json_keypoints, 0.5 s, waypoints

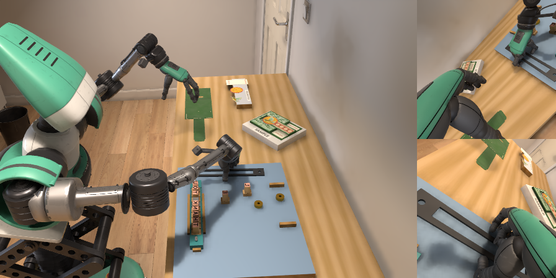R 583 133 14, 0 0 -100, 5 100 0, 29, tips 16 17 107, 16 78 107, 7 43 74, -10 40 66, -22 39 59. L 434 316 231, 1 0 -100, -97 25 0, 96, tips 15 12 123, 21 -106 124, 4 -106 125, -13 -107 122, -28 -104 102. Base. Camera 511 -934 899, 2 83 -56, 100 -4 -3
{"right": {"points": [582.6, 132.2, 134.1, 581.7, 108.4, 14.0, 584.3, 157.2, 14.3], "thumb": [15.5, 16.7, 106.7], "index": [16.0, 77.8, 107.3], "middle": [6.6, 43.3, 73.8], "ring": [-9.9, 40.1, 65.7], "little": [-21.6, 39.0, 59.3]}, "left": {"points": [433.0, 315.4, 351.0, 377.6, 330.6, 230.7, 489.8, 301.3, 231.2], "thumb": [15.1, 12.0, 123.1], "index": [21.1, -105.7, 124.2], "middle": [4.0, -106.2, 125.3], "ring": [-12.5, -106.9, 121.5], "little": [-28.1, -104.4, 102.2]}, "base": [0.0, 0.0, 0.000]}

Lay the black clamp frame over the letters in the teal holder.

{"right": {"points": [583.1, 131.4, 130.3, 581.7, 112.1, 10.0, 583.8, 153.6, 10.6], "thumb": [16.6, 21.6, 106.6], "index": [16.7, 71.3, 107.8], "middle": [6.6, 43.1, 73.3], "ring": [-10.1, 40.0, 64.9], "little": [-21.1, 39.3, 58.3]}, "left": {"points": [433.8, 314.7, 349.9, 378.5, 329.7, 229.6, 491.1, 301.8, 230.3]}, "base": [0.7, 0.1, 0.000]}
